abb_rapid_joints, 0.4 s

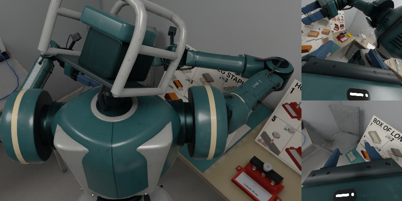R joints 80 51 -81 135 -141 79 73, 470 -133 339, 75 16 -64, 21 -98 0, 77. L joints 32 32 -22 110 -58 89 -42, 338 66 372, -43 -88 -21, -90 38 23, 110. Torso joints 503. Base. Camera -431 -66 1076, 68 -2 -73, -3 -100 0
T_ROB_R: MoveAbsJ [80.1,51.5,-80.8,134.8,-141.0,79.0,73.0], vmax, fine, tool0;
T_ROB_R: g_MoveTo 76.8;
T_ROB_L: MoveAbsJ [32.0,31.7,-22.0,110.1,-57.9,89.1,-41.9], vmax, fine, tool0;
T_ROB_L: g_MoveTo 110.0;
Set_torso [502.9];
Set_base [0.0,0.0,0.0];

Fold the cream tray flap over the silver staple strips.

T_ROB_R: MoveAbsJ [80.1,51.3,-80.8,134.7,-141.0,79.0,73.0], vmax, fine, tool0;
T_ROB_L: MoveAbsJ [32.0,31.7,-22.0,110.0,-57.8,89.1,-42.0], vmax, fine, tool0;
Set_base [-25.2,50.7,-13.1];
